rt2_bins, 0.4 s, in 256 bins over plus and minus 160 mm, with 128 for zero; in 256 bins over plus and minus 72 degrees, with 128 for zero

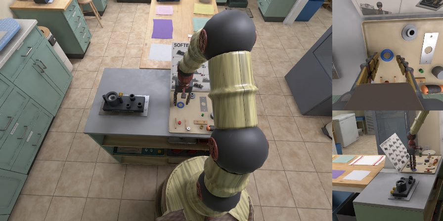R 536 -101 46, -1 0 -100, -36 -93 0, 58. Camera 42 168 862, 49 -17 -86, -32 -95 0

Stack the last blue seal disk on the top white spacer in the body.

0 130 129 113 128 128 128 144
